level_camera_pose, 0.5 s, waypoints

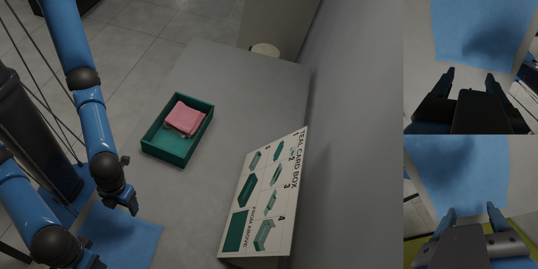R -258 834 161, 8 100 3, 93 -7 -36, 71. L -194 833 327, 5 100 -7, -93 7 36, 72. Base. Camera 934, 5 80 60, 100 -6 0
R435708290508600503593493464071 L451708332505600493407507536072 B500500500

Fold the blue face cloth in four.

R432723277501600500594499466071 L451723330500600500406500534072
